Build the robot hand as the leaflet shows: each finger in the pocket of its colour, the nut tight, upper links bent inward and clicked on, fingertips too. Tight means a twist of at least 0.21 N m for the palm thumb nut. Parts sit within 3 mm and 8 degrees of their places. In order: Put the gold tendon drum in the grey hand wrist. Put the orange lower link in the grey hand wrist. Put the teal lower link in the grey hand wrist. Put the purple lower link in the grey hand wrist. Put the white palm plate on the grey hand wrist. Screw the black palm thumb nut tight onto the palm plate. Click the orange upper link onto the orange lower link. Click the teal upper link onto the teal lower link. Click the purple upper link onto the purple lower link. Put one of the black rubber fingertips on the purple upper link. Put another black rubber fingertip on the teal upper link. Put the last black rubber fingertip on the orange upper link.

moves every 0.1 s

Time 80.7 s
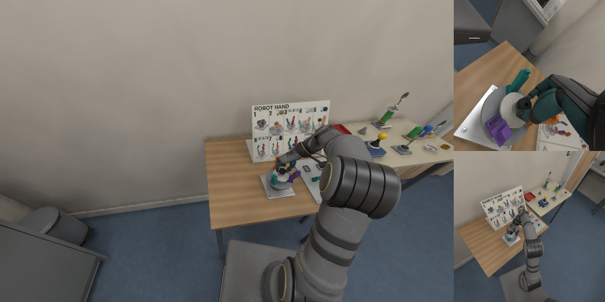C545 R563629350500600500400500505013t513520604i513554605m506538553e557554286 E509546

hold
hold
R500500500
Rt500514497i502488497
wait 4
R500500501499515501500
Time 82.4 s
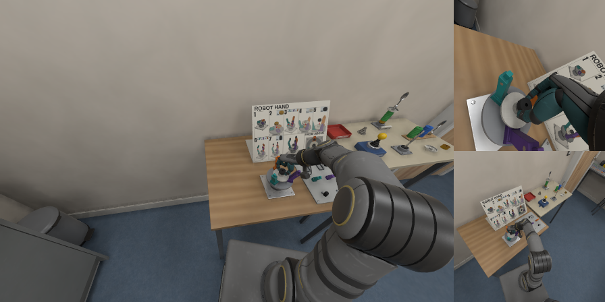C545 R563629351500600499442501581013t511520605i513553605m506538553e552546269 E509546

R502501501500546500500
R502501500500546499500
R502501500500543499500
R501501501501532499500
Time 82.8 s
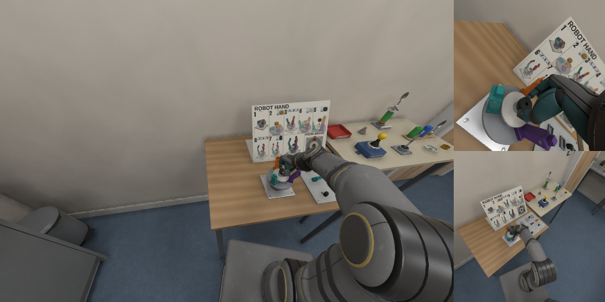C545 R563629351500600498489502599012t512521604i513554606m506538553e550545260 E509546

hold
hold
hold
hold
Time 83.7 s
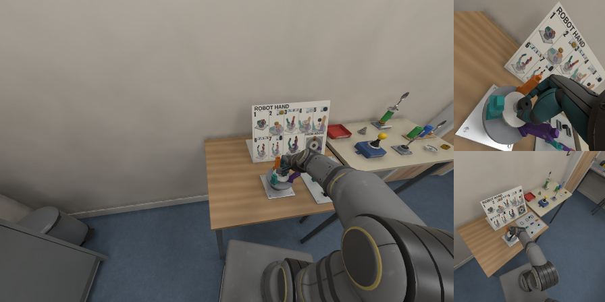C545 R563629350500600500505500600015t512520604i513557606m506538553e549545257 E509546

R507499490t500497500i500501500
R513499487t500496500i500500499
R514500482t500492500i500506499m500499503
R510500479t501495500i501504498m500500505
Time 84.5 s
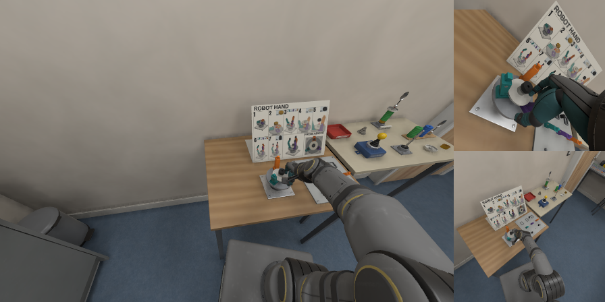C545 R565629340500600500507500600028t513513604i511569604m505537560e546545248 E509546

R475500504i503491500
R476500514
R489501521i502502501
R500501523i501504501
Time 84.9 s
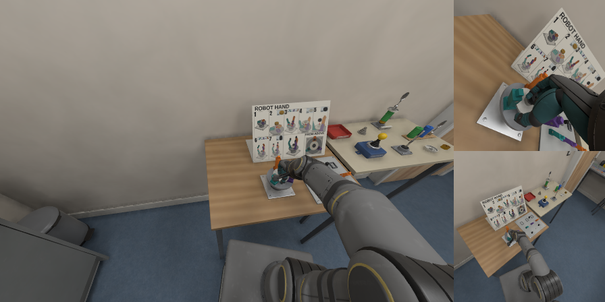C545 R559629344500600499505501600022t513513604i514560604m505536562e546545249 E509546

R509500519i500504501
R516500515i499506501
R521500506i499506501
R523500497i499505501
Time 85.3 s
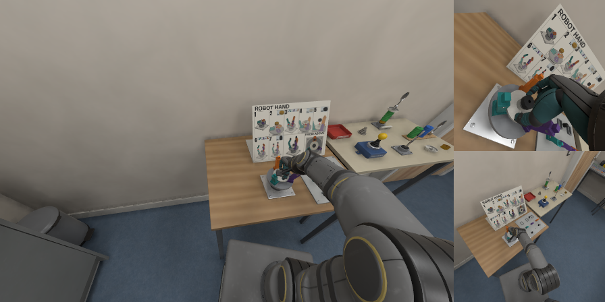C545 R563629348500600499505501600026t513513604i515567606m505536562e548545255 E509546

R519500488
R512500481i499499500
R501500480i498497500
R492500481i498494500
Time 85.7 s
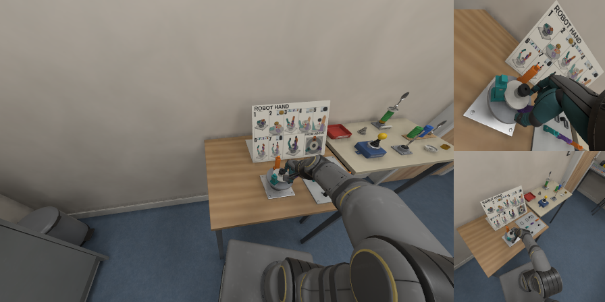C545 R567629342500600500505500600029t513513604i511572606m505536562e548545251 E509546

R484500487i500492500
R478500494i502490500
R475500504i503490499
R474500513i502494499
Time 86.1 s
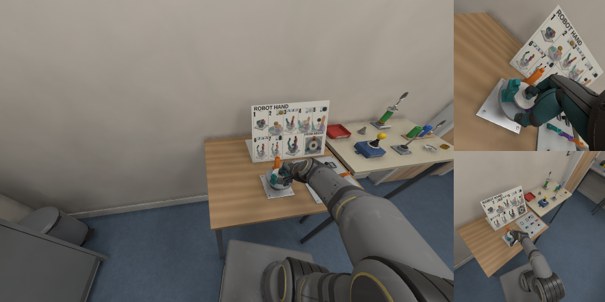C545 R561629341500600500506500600022t513513604i513559605m505536562e546545247 E509546

R488501520i501501500
R500500522i500503500
R510500519i500505501
R517500515i499508501
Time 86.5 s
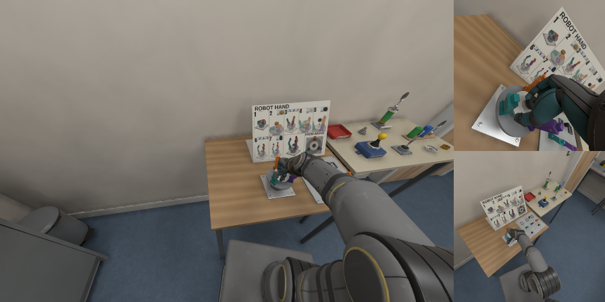C545 R560629347500600499505501600022t513513604i515558605m505536562e547545253 E509546

R522500506i498509501
R524500497i498508500
R519500488i498503500
R511500482i499499500
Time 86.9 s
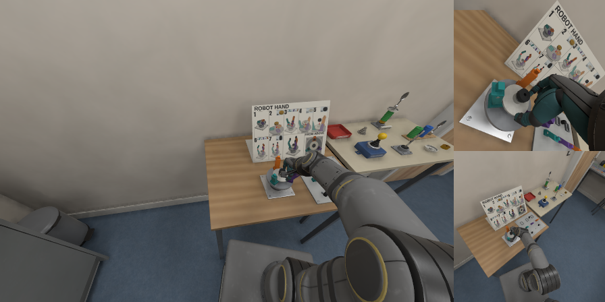C545 R566629346500600500505500600027t513513604i512570605m505536562e548545254 E509546

R501500480
R492500481i500496500
R484500487i501495500
R479500494i502492500
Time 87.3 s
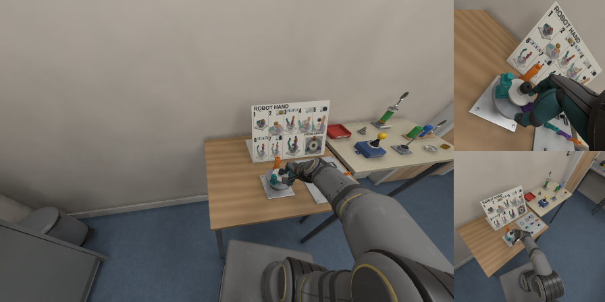C545 R565629340500600500507500600028t513513604i510571605m505536562e546545248 E509546

R475500504i503491500
R474500513i503493500
R487501521i501501501
R499501523i500503501
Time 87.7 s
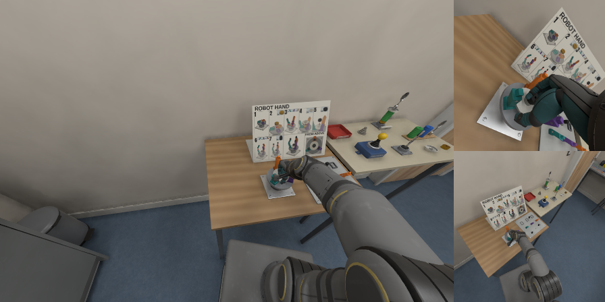C545 R559629344500600499505501600022t513513604i514559605m505536562e546545249 E509546

R509500520i500504500
R517500515i499507500
R522500506i498508500
R524500497i498507500
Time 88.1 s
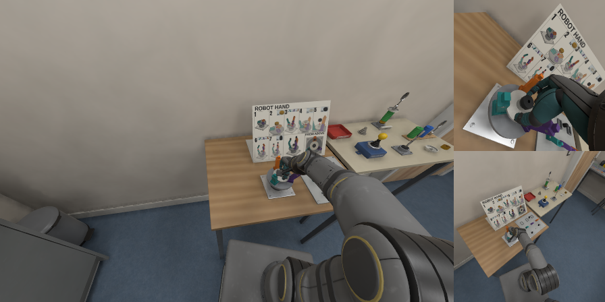C545 R563629347500600499505501600026t513513604i513567605m505536562e548545255 E509546

R518500488i498502500
R511500482
R501499480i499498500
R492500481i500496500
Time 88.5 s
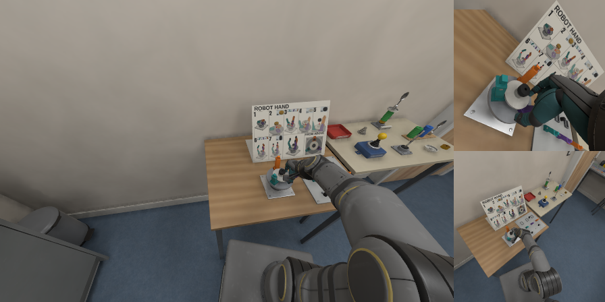C545 R566629342500600500505500600028t513513604i511571605m505536562e547545251 E509546

R484500487i501495500
R479500494i502493500
R475500504i503492500
R475500514i502495500
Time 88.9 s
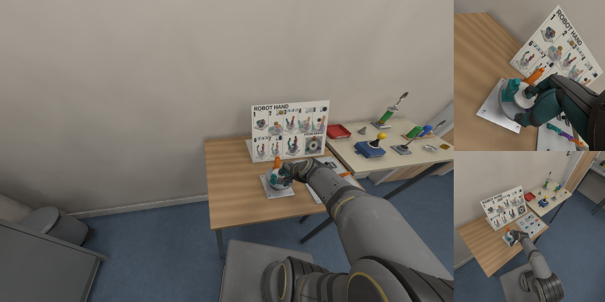C545 R561628341500600500506500600023t513513604i513561605m505536562e545545247 E509546

R488501521i501501501
R499501523i500503501
R510501522i500504501
R516501520i499507501
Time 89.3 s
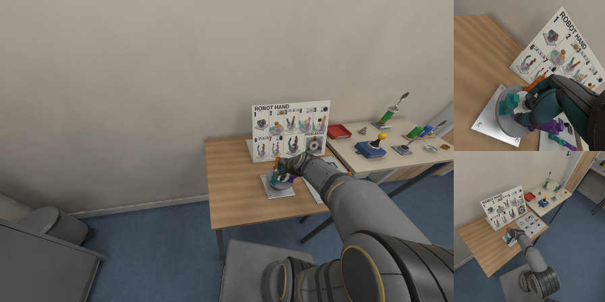C545 R560629347500600499505501600022t513513604i514560605m505536562e547545253 E509546

R516501515i499508500
Ri498506500
Ri499502499
Ri500499500
Ri500498500
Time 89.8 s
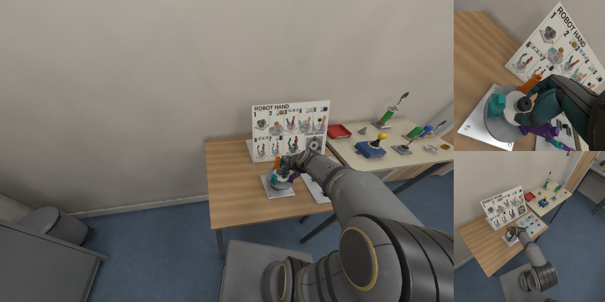C545 R563629350500600499505501600026t513513604i513566605m505536562e548545257 E509546

hold
R500500500
R500500499
R504500496
R511500491
R514500486
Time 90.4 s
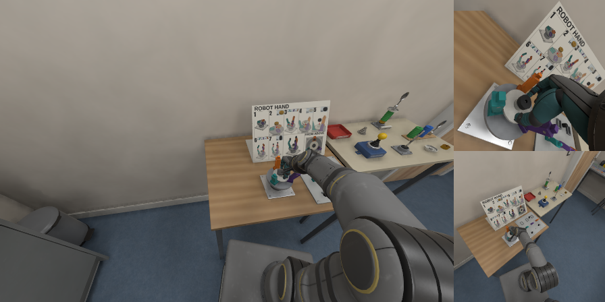C545 R564629348500600500505500600025t513513604i513565605m505536562e548545256 E509546

R512500481
R505500479
R496501478
R487500482i501495499
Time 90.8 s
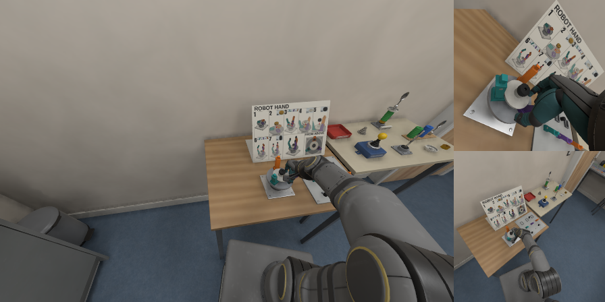C545 R567629342500600500505500600027t513513604i511569605m505536562e546545251 E509546

R480500489
R476500499i503494500
R477501510
R485501519i501501501
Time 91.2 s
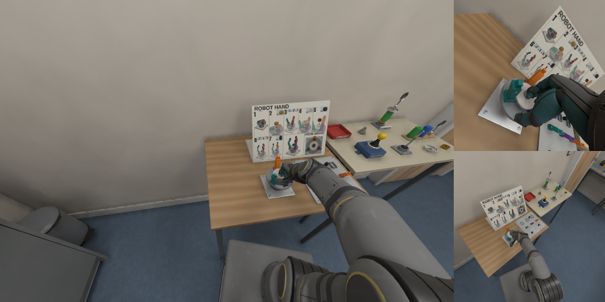C545 R560629340500600500505500600024t513513604i513562605m505536562e545545248 E509546

R495501523i500502500
R505500522i499504500
R514500518i499503500
R520499510i499504500
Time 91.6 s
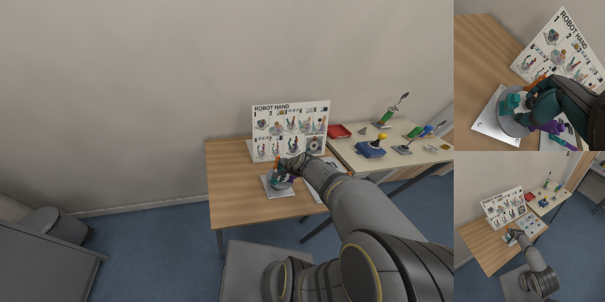C545 R560629347500600499505501600024t513513604i514563605m505536562e546545254 E509546

R524499501
R522500491i499502500
R516500483i499499500
R506500479
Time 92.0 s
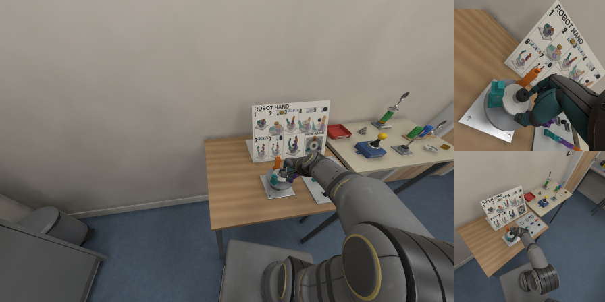C545 R567629346500600500505500600027t513513604i513568605m505536562e547545254 E509546

R496500479
R487500483i500497500
R480500490i501495500
R476500500i502495500
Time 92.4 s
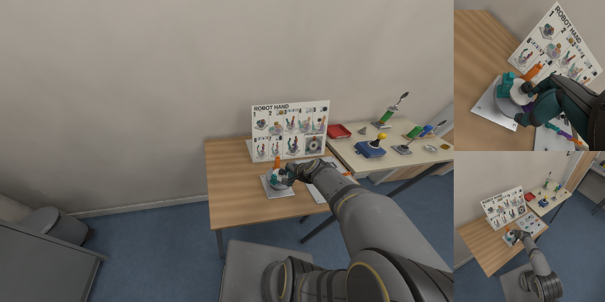C545 R564629340500600500506500600025t513513604i511565605m505536562e544545248 E509546

R476500510i502498501
R484501519
R495501523i500502501
R505501524i500504500
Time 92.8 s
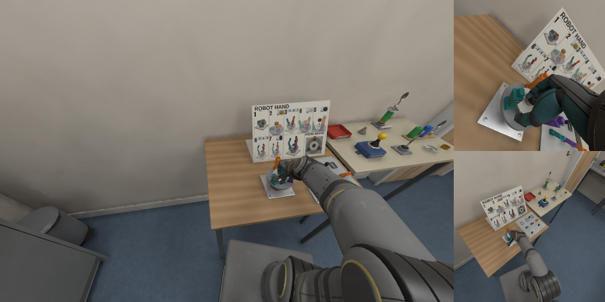C545 R559629344500600499505501600024t513513604i513562606m505536562e545545251 E509546

R514501521i499503500
R517501517i499505500
R514501512i498505500
hold
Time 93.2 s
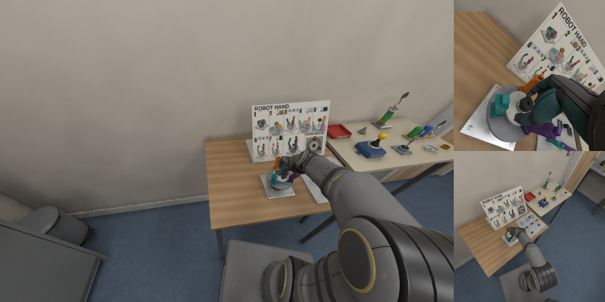C545 R563630349500600499505501600025t513513604i513565606m505536562e547545257 E509546

Ri500500499
R501500501i500499500
hold
hold
Rt500505500i500495500
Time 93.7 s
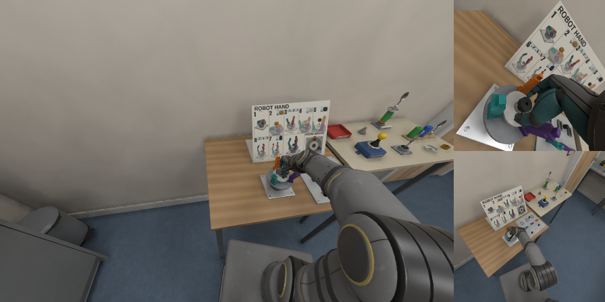C545 R563630350500600499505501600025t513513604i512565606m505536562e548545258 E509546

hold
Ri500494500
Rt500504500i500494500
Rt500503500i500494500
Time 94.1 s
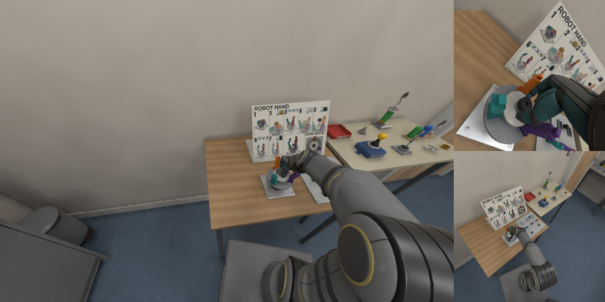C545 R563630350500600500505500600017t513518604i513559606m505536562e548545258 E509546

Rt500503500i500494500
Rt500503500i500498500
Rt500504500
Rt500501500
Rt501510498i502485496m500500499
Rt502522493i504473490m501500498
Rt503531487i506466483m501500497
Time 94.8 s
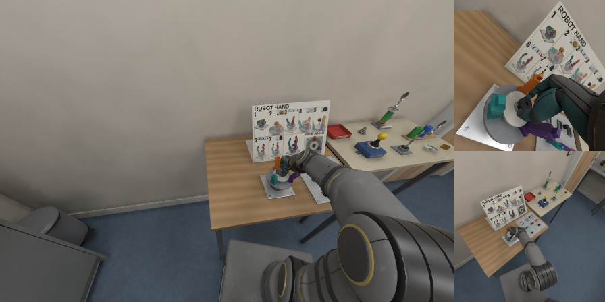C545 R563630350500600500505500600011t513522604i515555606m505536561e548545258 E509546

hold
Rt503531486i504467483m500500497
Rt504531486
Rm500500497
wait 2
Rm500500497
hold
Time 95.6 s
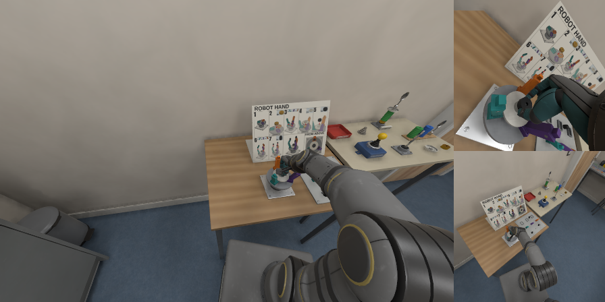C545 R563630350500600500505500600010t512523604i514555606m506536556e548545258 E509546

R501500500500506500500
R501500500500515500500
R501500500500523500500t506531486m500501499
R501500500500528500500
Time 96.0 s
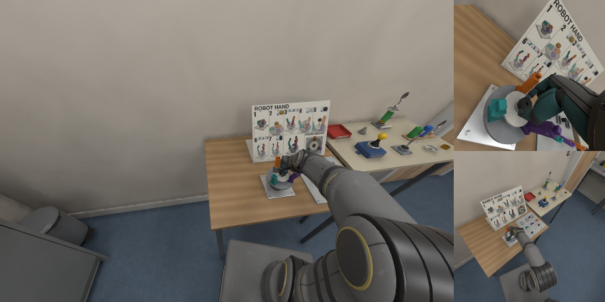C545 R563630350500600499517501599010t512523604i514555606m506536553e547545257 E509546

R501500500500531500500
R500500500500532500500
R500500500500532500500
R501500500500532500500
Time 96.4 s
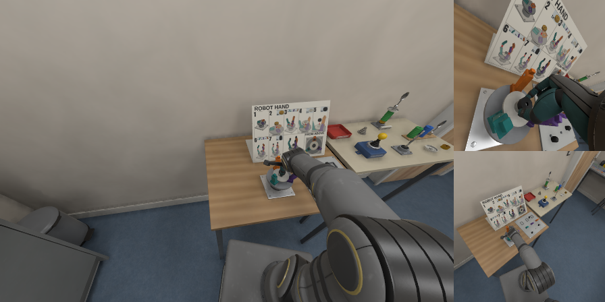C545 R563630350499600499549501587011t511523604i514555606m506537553e544545258 E509546

R501500500500532499500
R501499500500532499500
R501499500500531499500
R501500499500531500500t510531486i505467483m500501500
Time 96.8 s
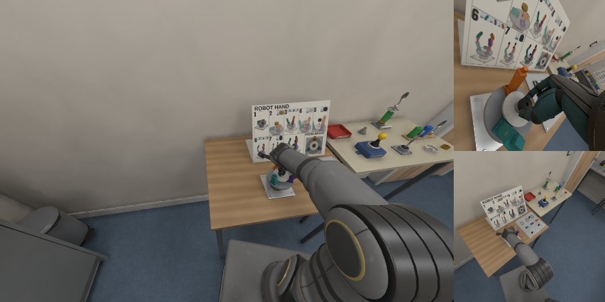C545 R563630350500600500576501565011t509523604i514555606m506537553e546545262 E509546

R501500499500532500500
R501500499500532500500
R501500499499532500500e518507527
R500500499499532500500
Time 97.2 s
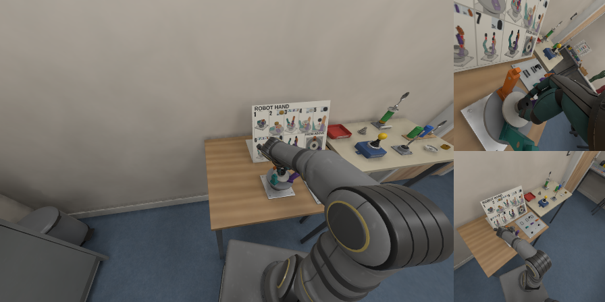C545 R563630350500600500594500535011t509523604i514555606m506538553e551547270 E509546

R500500499499532500500t512531486i505468484
R500500499500532500500
R500500498500532500500
R500500498499532500500t514532486
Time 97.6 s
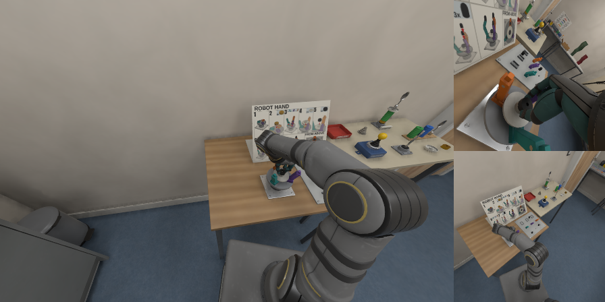C545 R563630350500600500600500501011t507523604i514555606m506538553e555550278 E509546

R500500498499526500500
R500500498499517500500t516532485
hold
hold
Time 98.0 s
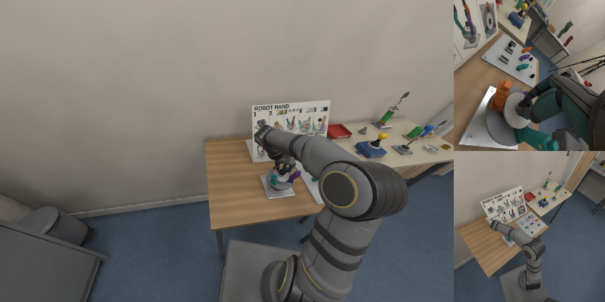C545 R564630351500600500598500479009t516524604i514553605m506538553e557552283 E509546

Rt507530486
hold
R500499499500500500500
hold
hold
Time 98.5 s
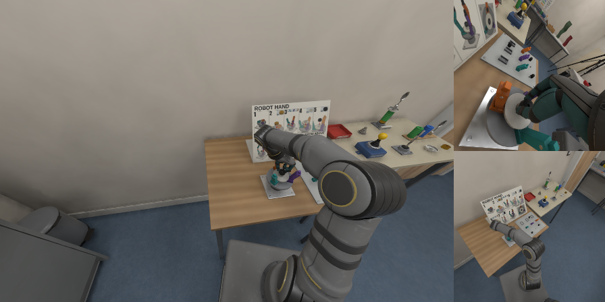C545 R564630351501600501598499479004t520529603i514551605m506538553e557552284 E509546

hold
Rt494521490i506471484
Rt493505499i505474485
hold
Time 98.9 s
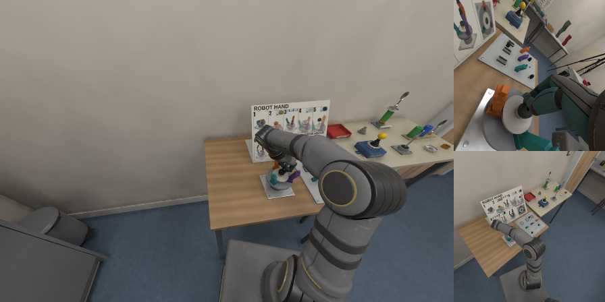C545 R565630351501600500597499478000t522549594i514546604m506538553e556553284 E509546

Rt496503500i506473485
R492499498t494497502i503481490m500499501
R492499497499500502500t494481507i500499499m500497504
R491499496t494471508i498517501m500499508
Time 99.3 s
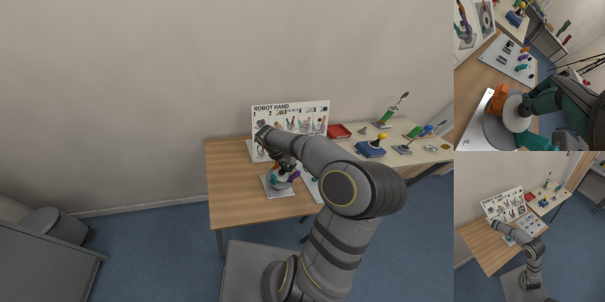C545 R564630351501600500597499477000t522547596i514549605m506536555e557553284 E509546

Rt493466508i498520501m500500505
Rt491461509i498520501m500500503
Rt487455508i499509500m500500502
Rt485451507i500501500m499500503
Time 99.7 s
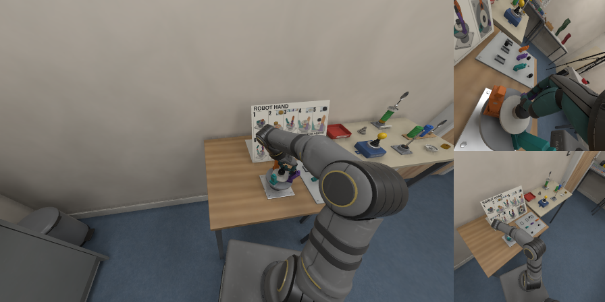C545 R565630350500600500597499476000t523541596i512566606m506536560e556552284 E509546

Rt481447505
Rt479443502
Rt478443500i500502499m500500501
R486504499
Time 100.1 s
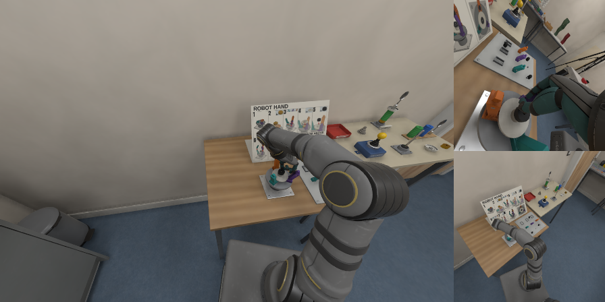C545 R566629350501600500597499475000t521538600i513562605m505536562e556552284 E509546

Rt477445498i500504500
Rt476447498i500505500
Rt476449498
R485505498t475451498i500505500
R485504497t475452498
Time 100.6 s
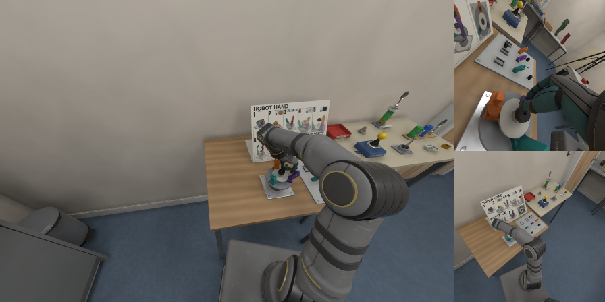C545 R566629351501600500597499475000t520539601i513565605m505536563e556553284 E509546

R484497497t474454498i499503500
R483488498500498502500t475454498
R489482503505495501500t475455498i499502500
R499479509513492501500t474456498
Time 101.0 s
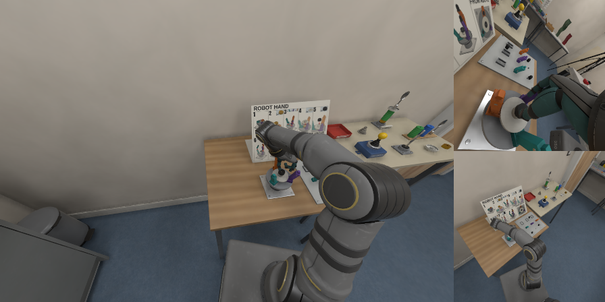C545 R564625351500600503598500478029t502511604i512568605m505536563e556552283 E509546

R521489516521490499500t489477497i500499501
R539498524526489499500t509506501i500498500
R544502526530488499500t514514503i500497500
R546503527531487499500t512512503
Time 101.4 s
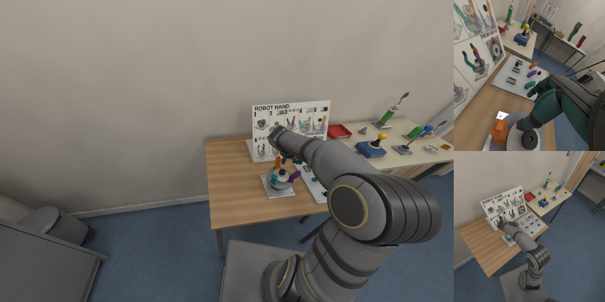C545 R575624360499595531599504490030t507509604i512566605m505536563e555548275 E509546

R546504527532487499500
R546505527532487499500t504503500
R541505524529488499500t503502500
R535507520524489499500e522504503
